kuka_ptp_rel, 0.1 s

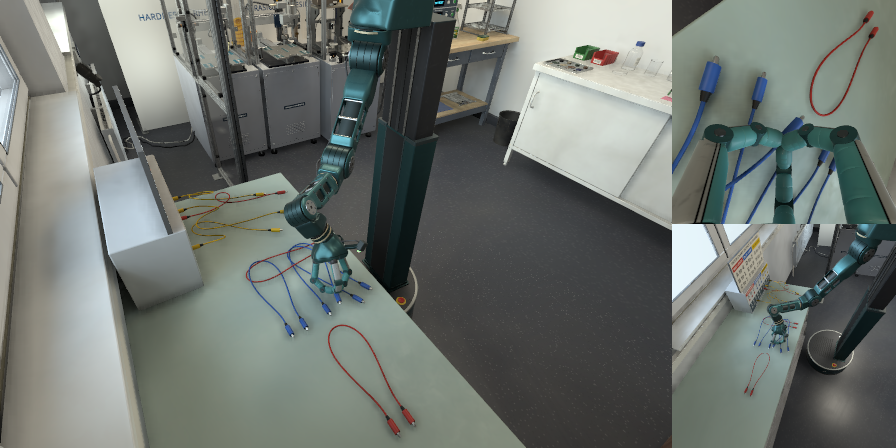R joints -41 42 56 36 -108 20, 437 456 30, 12 58 -81, 93 22 29, 1, tips 0 -10 136, 5 3 133, -9 5 136. Torso joints 689. Base. Camera 748 990 792, -38 -66 -64, -88 48 2

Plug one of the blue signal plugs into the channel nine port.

PTP_REL {A1 0.29, A2 -1.29, A3 3.25, A4 0.47, A5 -0.44, A6 2.21}
GRIP(0.0)
